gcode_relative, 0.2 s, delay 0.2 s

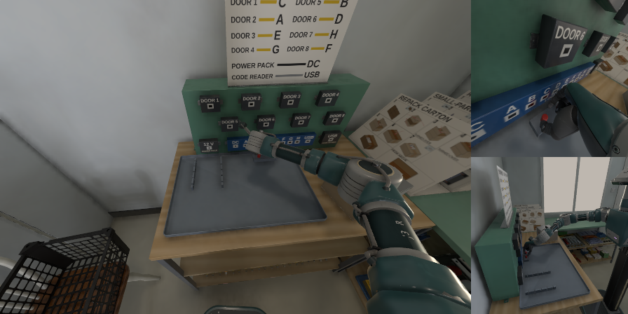R 727 -96 65, 34 17 -92, 64 -76 10, 17, tips 15 25 124, 15 69 125, 7 44 74, -10 41 66, -22 39 60. Base. Camera 137 1 580, 72 3 -69, 4 -100 0

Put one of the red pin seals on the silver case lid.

G91 G1 X0.1 Y0.4 Z0.1 A1.5 B0.3 C-3.0 S16.7
